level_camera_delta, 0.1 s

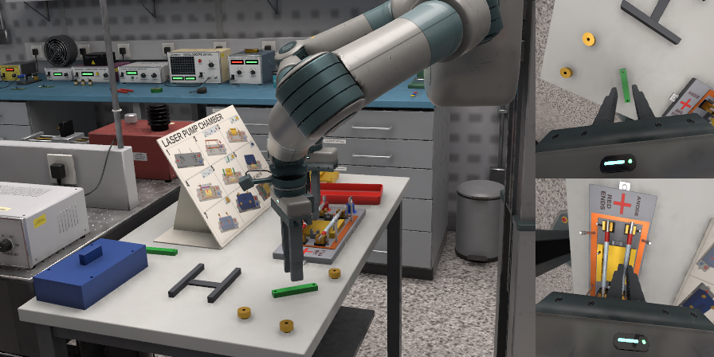R 76 576 1553, 0 100 0, -93 0 36, 8. L 20 581 1246, 0 100 0, -26 0 97, 34. Base. Camera 633, -2 29 96, 100 5 0

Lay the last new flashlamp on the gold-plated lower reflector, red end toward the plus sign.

R501507501500500500497 L500500500 B500500500
